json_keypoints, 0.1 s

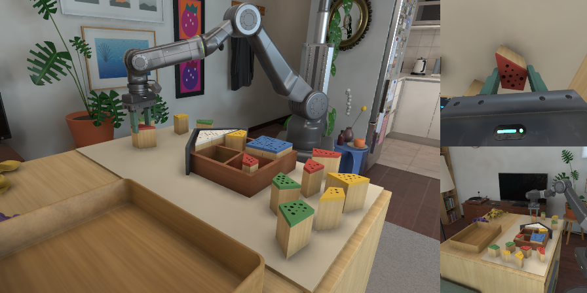R 478 -515 82, 0 1 -100, 99 -14 0, 49. Base. Camera 1226 74 354, -87 -34 -35, -37 93 2
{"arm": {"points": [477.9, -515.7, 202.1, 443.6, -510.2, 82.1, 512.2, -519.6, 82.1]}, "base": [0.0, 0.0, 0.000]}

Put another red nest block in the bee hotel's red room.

{"arm": {"points": [484.5, -483.4, 235.7, 455.7, -476.2, 115.7, 513.5, -490.3, 115.8]}, "base": [0.1, 0.0, 0.000]}
